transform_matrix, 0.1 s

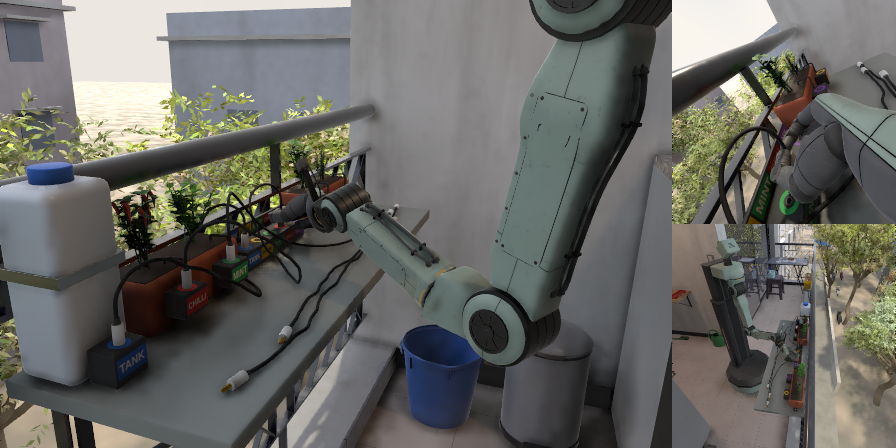R 718 -75 60, 86 31 -40, 35 -94 1, 0, tips 25 46 126, 26 65 129, 8 52 77, -13 50 69. Base. Camera -155 613 371, 68 -68 -28, -70 -71 0
matrix: 0.375 0.346 0.860 0.718 0.150 -0.938 0.312 -0.075 0.915 0.012 -0.404 0.060; gripper: 0.000; thumb: 0.025 0.046 0.126; index: 0.026 0.065 0.129; middle: 0.008 0.052 0.077; ring: -0.013 0.050 0.069
base: 0.000 0.000 0.000

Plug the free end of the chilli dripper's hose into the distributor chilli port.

matrix: 0.397 0.339 0.853 0.717 0.137 -0.941 0.310 -0.075 0.907 -0.006 -0.420 0.051; thumb: 0.026 0.068 0.114; index: 0.030 0.043 0.114; middle: 0.008 0.054 0.075; ring: -0.013 0.052 0.067
